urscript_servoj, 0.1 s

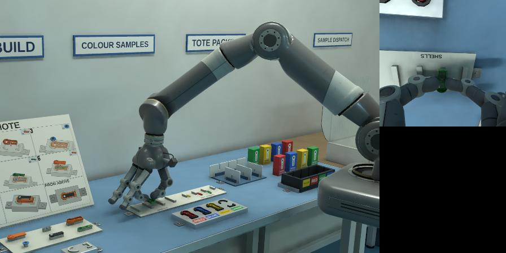R joints -16 47 9 83 -18 56 -71, 657 253 31, 2 8 -100, 19 98 8, 9, tips 0 -18 158, 30 116 164, 0 14 160, -30 115 165. Torso joints 702. Camera -378 1419 605, 59 -78 -21, -79 -61 3
servoj([-0.2723, 0.8143, 0.1486, 1.4484, -0.3156, 0.9829, -1.2381])
rq_move(240)
set_thumb([0.000, -0.018, 0.158])
set_index([0.030, 0.116, 0.164])
set_middle([0.000, 0.014, 0.160])
set_ring([-0.030, 0.115, 0.165])
set_torso([0.702])

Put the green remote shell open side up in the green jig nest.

servoj([-0.2459, 0.7380, 0.1564, 1.5499, -0.3037, 0.9549, -1.2437])
rq_move(245)
set_thumb([0.000, -0.017, 0.158])
set_middle([0.000, 0.013, 0.159])
set_ring([-0.030, 0.119, 0.161])
